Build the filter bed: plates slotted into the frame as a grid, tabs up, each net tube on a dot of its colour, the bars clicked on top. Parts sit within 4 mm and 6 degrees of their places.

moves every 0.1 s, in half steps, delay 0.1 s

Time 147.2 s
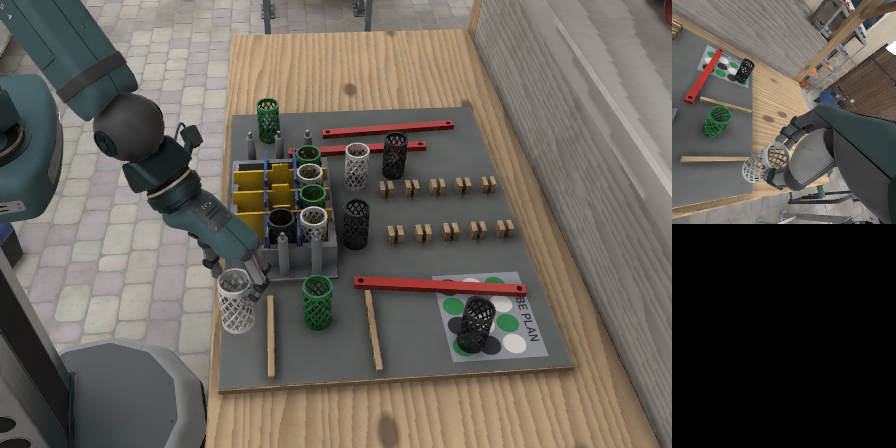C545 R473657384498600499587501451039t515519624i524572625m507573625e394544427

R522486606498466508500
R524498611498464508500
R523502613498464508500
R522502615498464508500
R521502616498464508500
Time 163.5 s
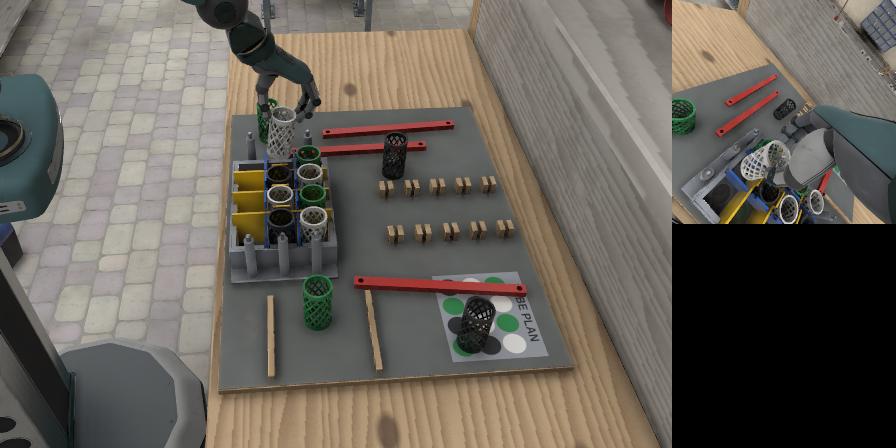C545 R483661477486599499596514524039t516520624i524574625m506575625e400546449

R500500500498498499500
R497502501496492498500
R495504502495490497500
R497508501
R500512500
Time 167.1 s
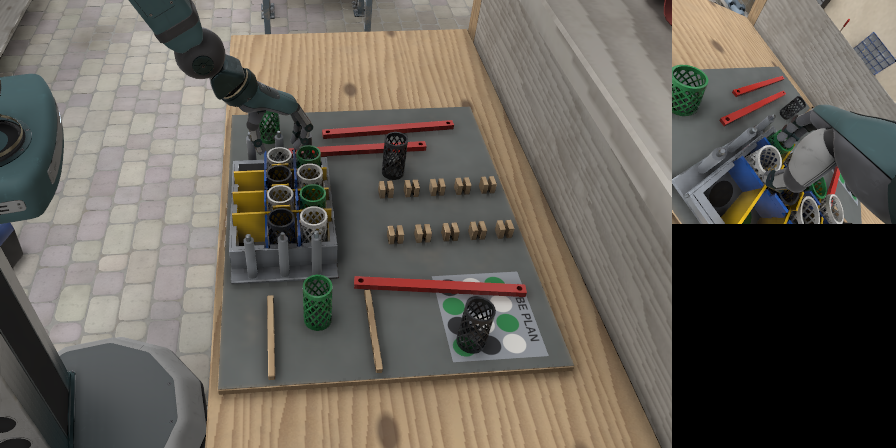C545 R480676475502600497595499532054t515513624i524582625m506582625e409550451

R519466427502520501500t500494500
R526480405502526501500
R529494396502528501500
R528500393500528500500
R529500391500528500500
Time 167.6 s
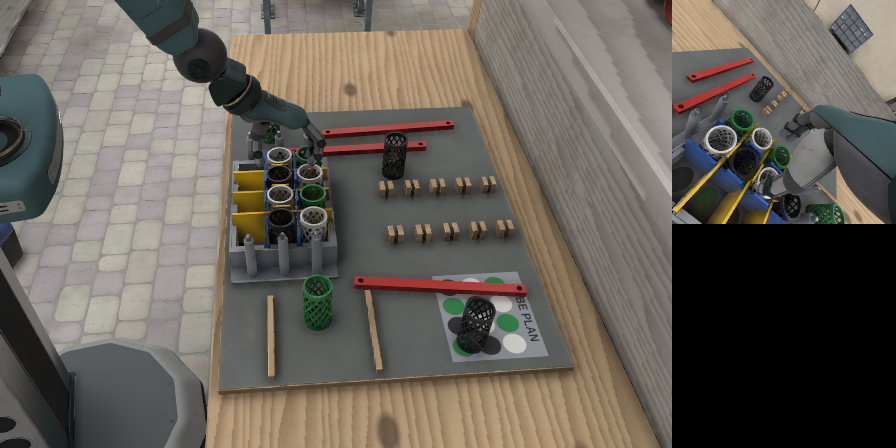C545 R485670454500600498599500512070t515504624i524589625m506589625e404547444

R529500391500528500500
R528502388500528500500
R527500390500526500500
R527500390500524500500
R527500390500524500500
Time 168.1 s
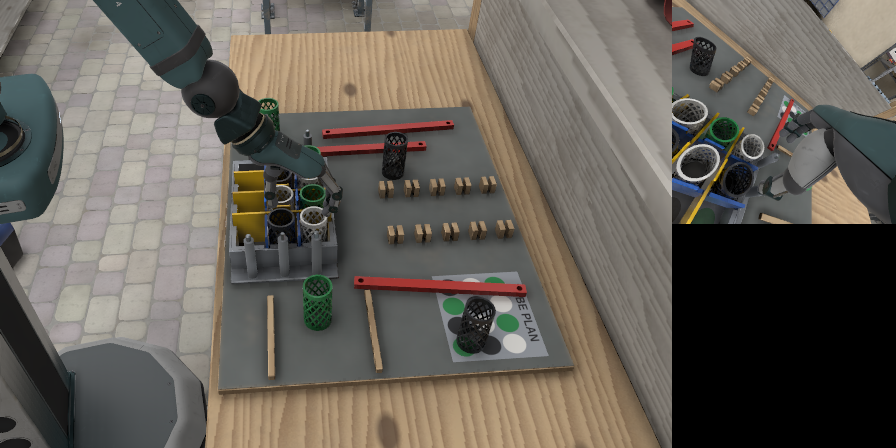C545 R493670427500600499599500487070t515504624i524589625m506589625e408549436

R526504392500524500500
R524516400500520500500
R519530415500518500500
R512540446
R505538473498504499500
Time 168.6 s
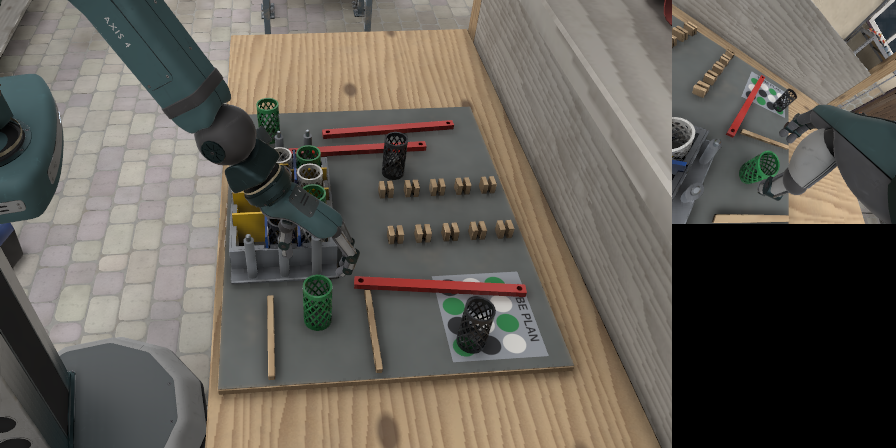C545 R499674403499600501595501468070t515504624i524589625m506589625e415554427

R500524491
R499508497
hold
hold
R502514501t500506500i500493500m500494500
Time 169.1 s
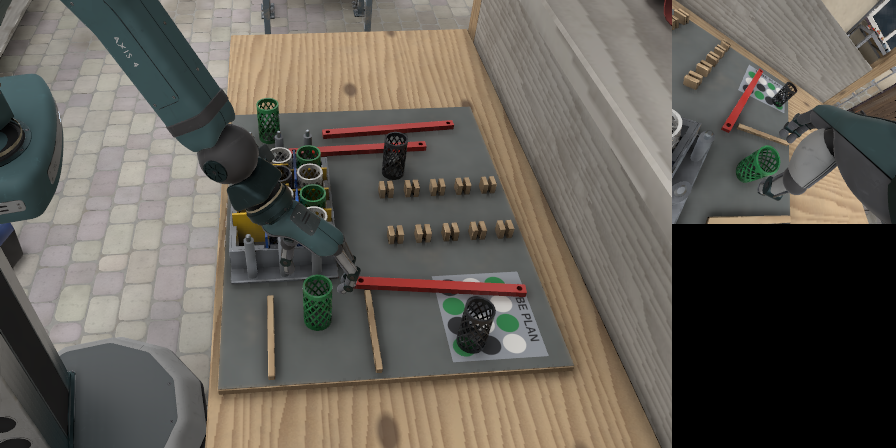C545 R499678401500600500595500468070t515504624i524589625m506589625e419557424

R504526502t500512500i500487500m500488500
R504530502t500512500m500488500
R500526500500500500500t500511500i500488500m500488500
R500516500t500509500i500495500m500495500
Rt500502500i500495500m500495500
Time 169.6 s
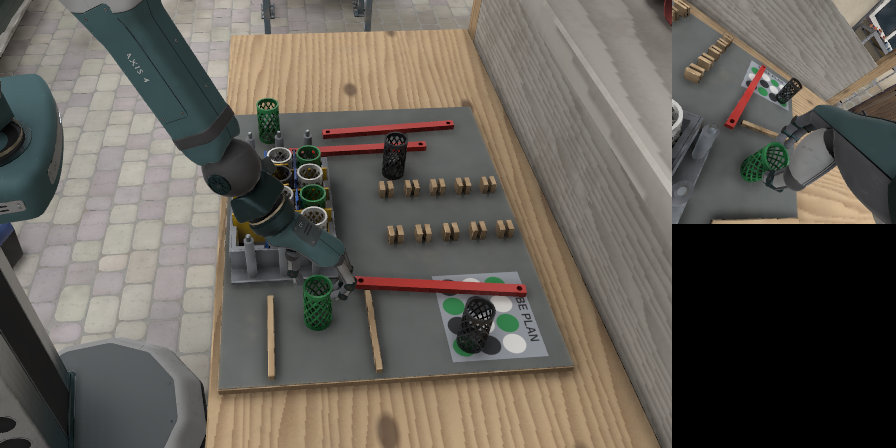C545 R500685401500600500595500468043t515517624i524574625m506575625e423560423

Rt501499500i500499500m501500500
R499496502t501503499i500497499m500498499
R500478500t501507499m500498499
R500454500
R498428499t500508499i499496500m500496500
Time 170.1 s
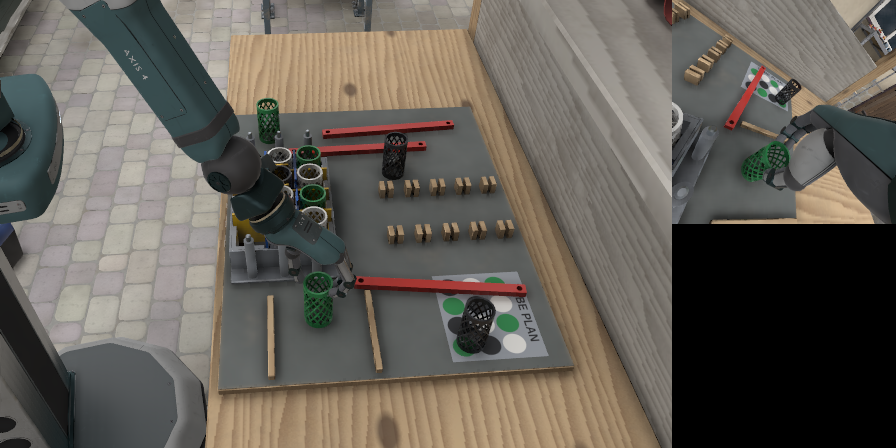C545 R500682401500600500595500468040t515518624i524573625m506574625e422559423

R496408503t500507499i499495500
R489402512500498500500
R477408527500496500500m500495499
R458430546500492500500
R443454563500490500500
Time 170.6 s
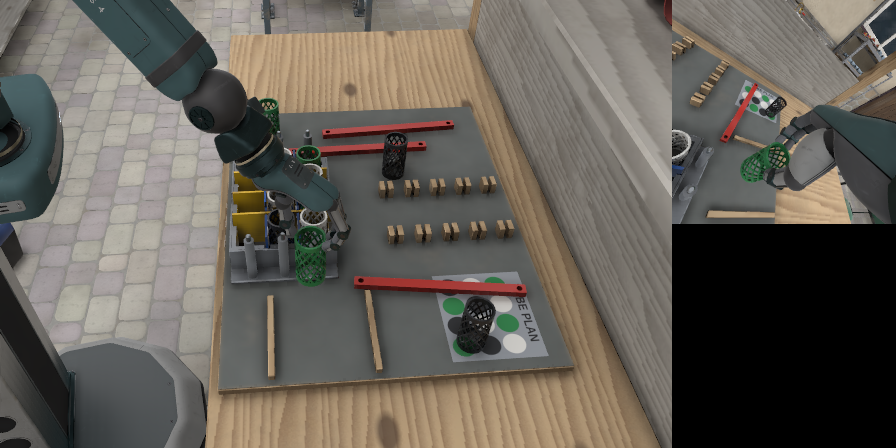C545 R496658405500600500595500470039t515518624i524572625m507573625e406548429

R435478575502488501500
R432494580502486501500
R430502581501484503500
R432506580501484503500
R442522569500484500500
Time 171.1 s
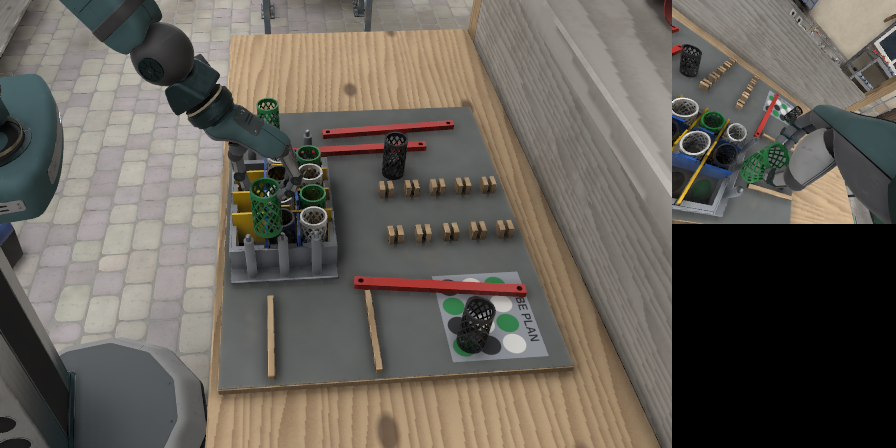C545 R478654424500600500598500482039t515518624i524572625m507573625e387542437

R456542556500486500500
R476548535
R493542514
R499524506
hold
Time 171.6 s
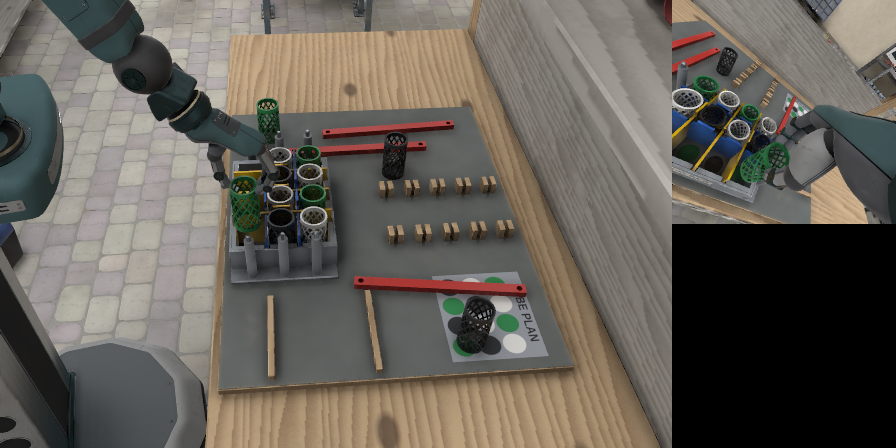C545 R470664434500600500599500490039t515518624i524572625m507573625e387542439

R499500502
R500500500500500500500
hold
R499502502496496498500
R498502504495492497500
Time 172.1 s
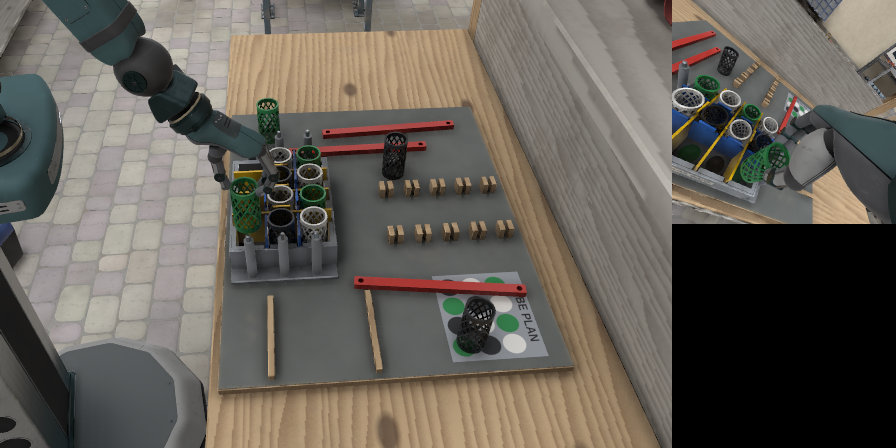C545 R470664434500600500600500490039t515518624i524572625m507573625e388542439

R499506502496494498500
R502510501
R502512501
hold
hold
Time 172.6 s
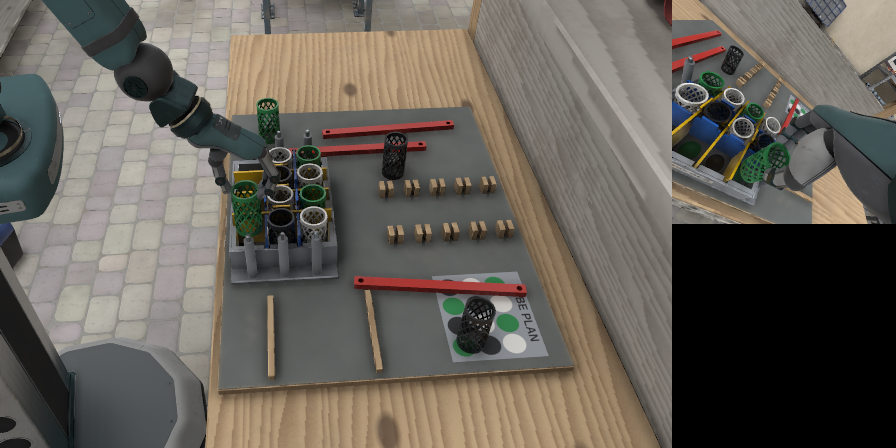C545 R470666434501600497600499494039t515518624i524572625m507573625e390542439

hold
R503514504500498500500t499508499i500496499m500496499
R505532507
R504544505500498500500
R500550500
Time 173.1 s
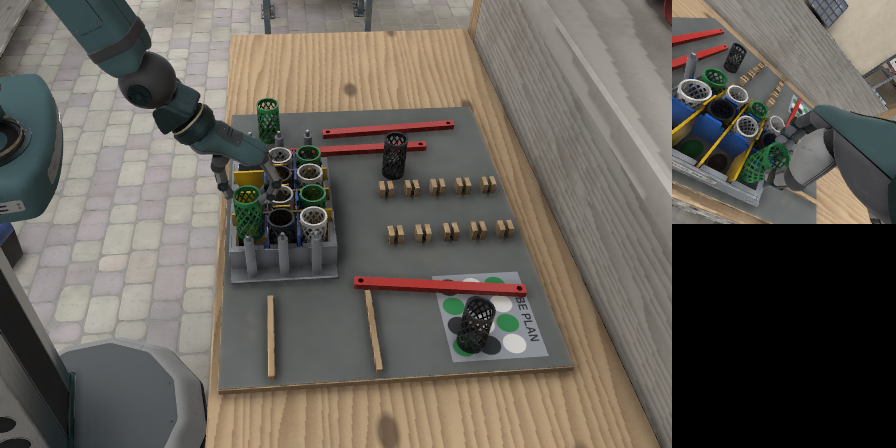C545 R471671435501600497600499495039t514518624i524571625m507573625e394543438

R496546498
R496536498
R498520499
hold
hold
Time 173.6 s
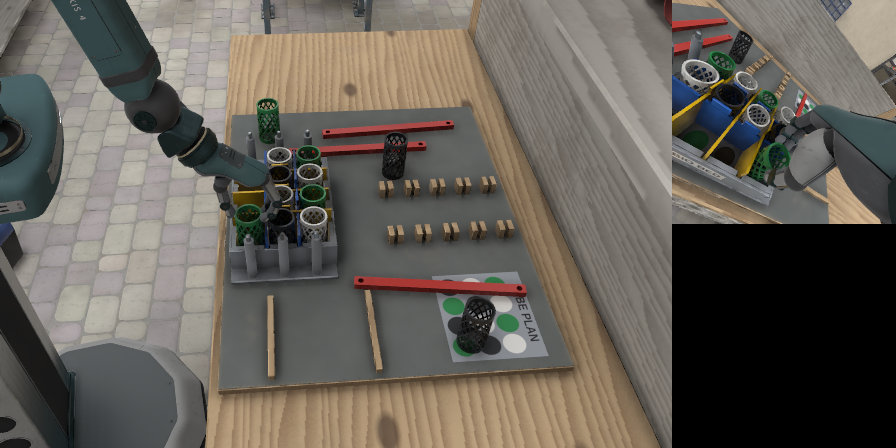C545 R471680435501600497600499495039t514518624i524571625m507573625e405547437

R501500498
Rt501506499i500498499m500497499
Rt500502500i500499500m500499500
R500496500t500499500i500501500m500501500
R500494500t500497500i500503500m500503500
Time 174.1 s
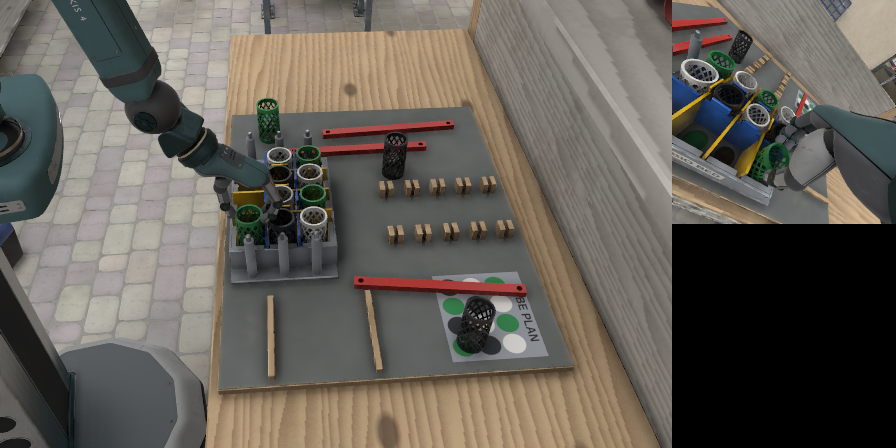C545 R471680435501600497600499495040t514517624i524572625m507573625e405547437

R500490500t500495500i500505500m500505500
R504476497500502500500t501484500i500517500m500517500
R513458493t501488500m500514500
R539456482500504500500t501492500
R566464467500508500500
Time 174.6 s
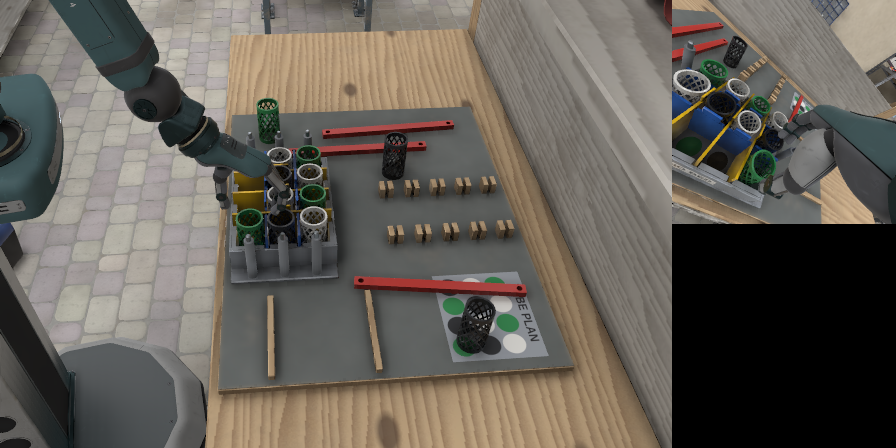C545 R473673434501600497600498494069t514504624i524587625m507588626e400545438

R587482457502510501500
R592494455502510501500
R593500453500508500500
R594500452500508500500
R594500452501508498500
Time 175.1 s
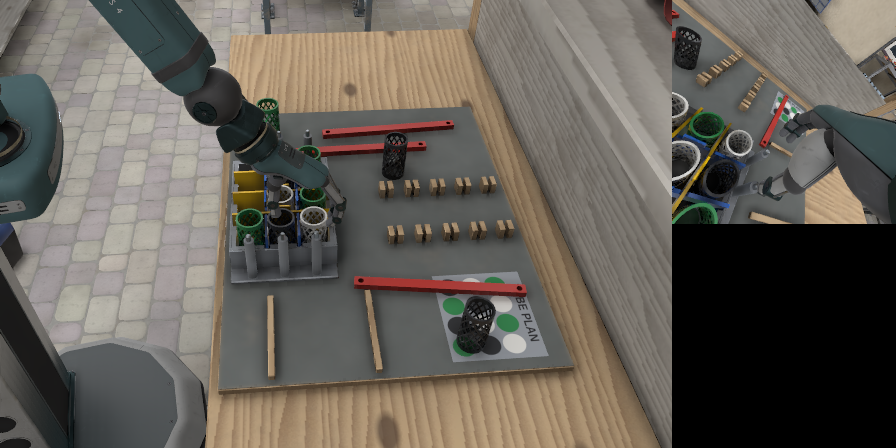C545 R496670423500600498599500486071t515504624i524589625m507589625e409549434

R594500452501508498500
R593500451501506498500
R593500451500506500500
R593500453500506500500
R593500453
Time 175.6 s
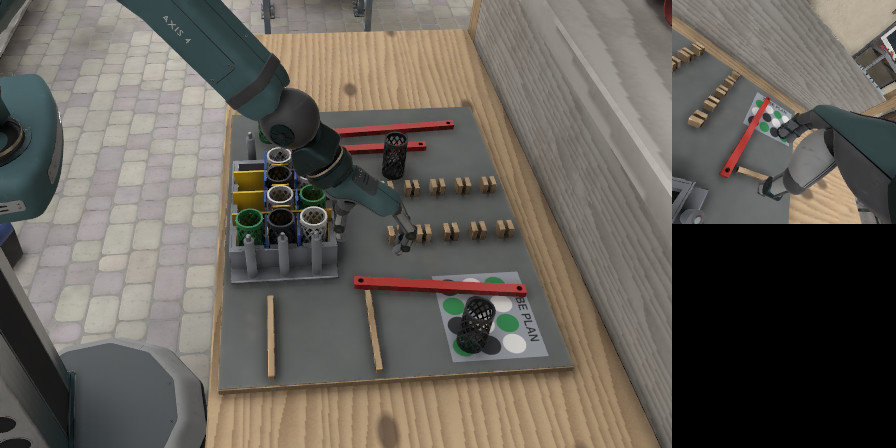C545 R521670410499600499598501479071t515504624i524589625m507589625e425560429

R593500453499504497500
R593500453501506498500
R593500453501506498500
R593502453
R584516458499504497500
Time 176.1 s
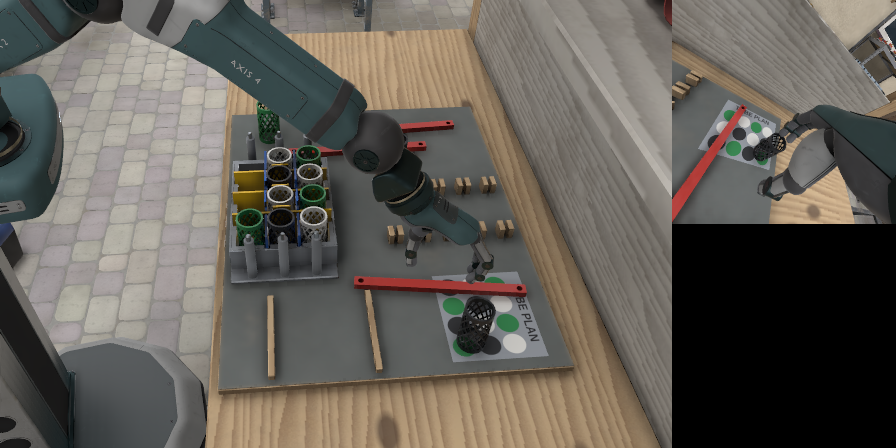C545 R547670397499600500597501475071t515504624i524589625m507589625e440577422

R572532465501504498500
R545540478
R519538489
R504522497
hold
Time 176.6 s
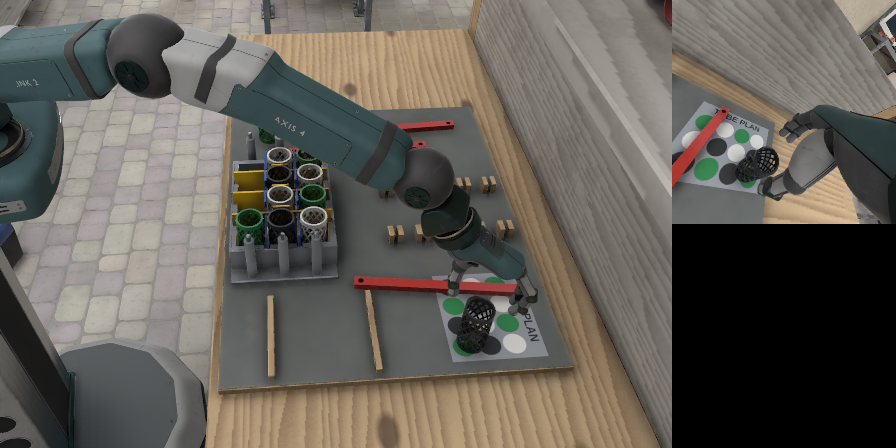C545 R559678391499600500596501473071t515504624i524589625m507589625e449599418

hold
hold
R503512499t500506500i500493500m500494500
R504526500t500512500i500487500m500488500
R504532500i500487500m500488500
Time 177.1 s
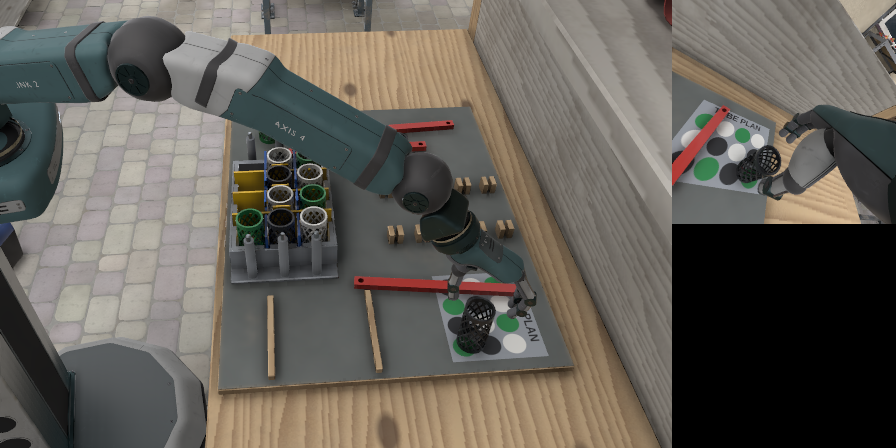C545 R560680391500600500596500473065t515506624i524586625m507587626e450601418

R502526501t500511500i500488500m500488500
R500514500t500510500i500495500m500494500
Rt500502500i500495500m500494500
Rt500499500i499499500m500499500
R500498500t501502499i499497500m500498499
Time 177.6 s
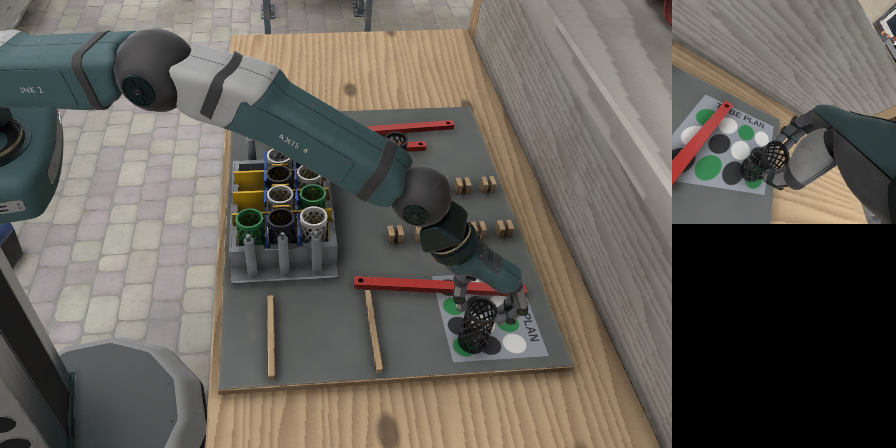C545 R560685391500600500596500473041t515517625i524573625m507573626e451604418

R500478500t501507499m500498499
R500452500m500497499
R499422502t501508499i500495499m500495499
R496404503i500494499
R483400511500498500500
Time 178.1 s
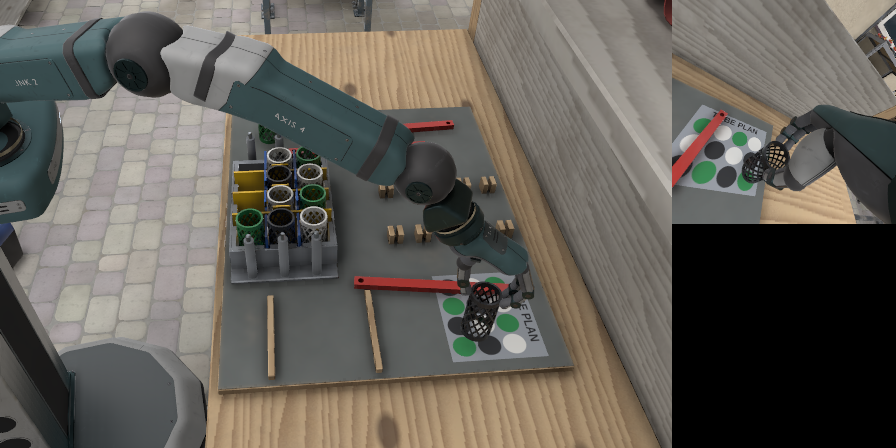C545 R560673391500600500596500473040t515518624i524573625m507572625e449599418

R466408523497496501500t500508499
R442430538497492501500
R423458550496490503500
R412482558496490503500
R411496560496488503500
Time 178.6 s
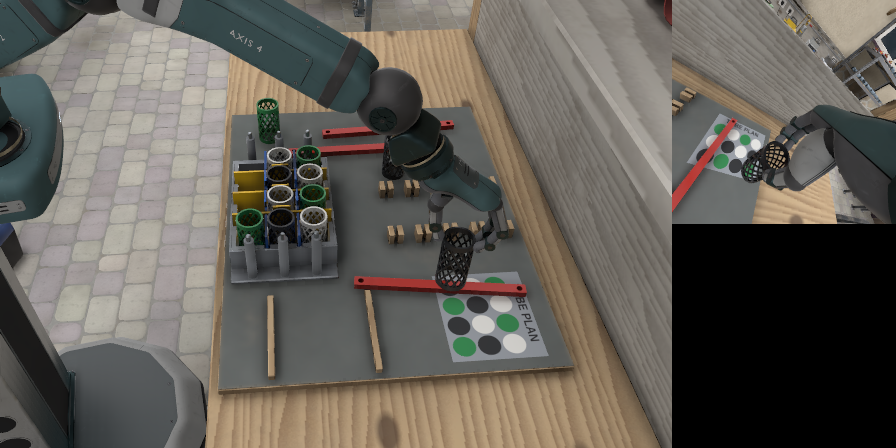C545 R546654400500600498598500479039t515517624i524572625m507572625e438575423

R410500562496488503500
R408502561496488503500
R408502561496488503500
R410500562496486503500
R410500562496486503500
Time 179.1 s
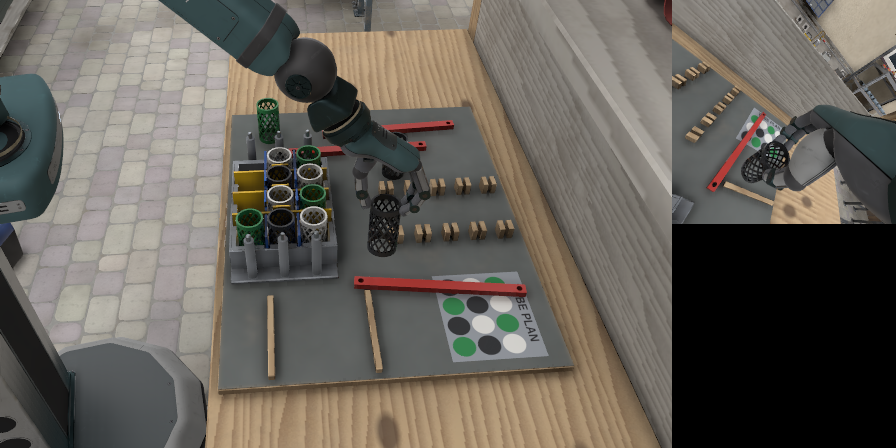C545 R522654416500600494599500490039t515517624i524572625m507572625e421557431

R410502562496486503500
R411502560495484504500
R410500562495484504500
R410500562496484503500
R410500562496482503500
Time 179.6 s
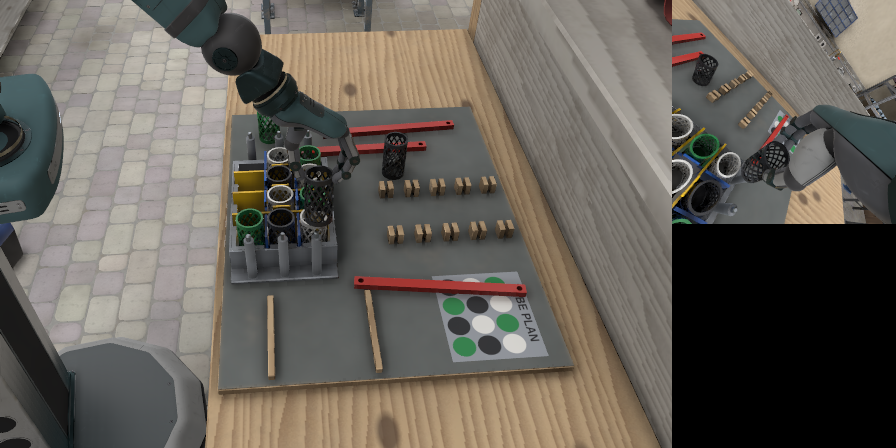C545 R497654432499599490600501505039t515517624i524572625m507572625e403546437

R410502562496480503500
R410502562496480503500
R414508559497480501500
R424518553497482501500
R452530536499486502500
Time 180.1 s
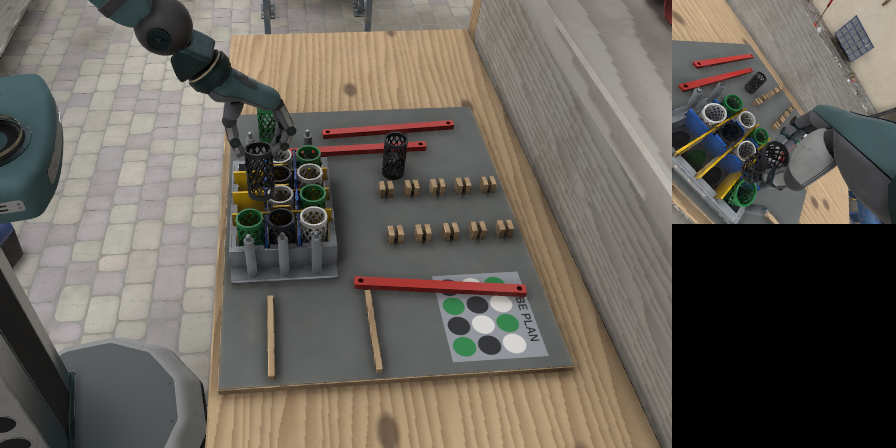C545 R473656447502599486597502523039t515517624i524572625m507572625e384541441

R479534519
R495524509
hold
hold
hold
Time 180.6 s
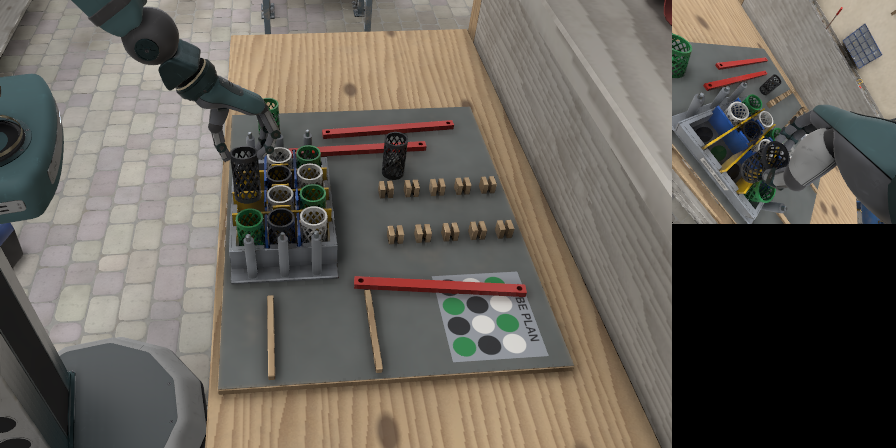C545 R469661450501599486596502527039t515517624i524572625m507572625e384541442

hold
R502504501501500503500
R502508501500500504500
R503512499
R503512499
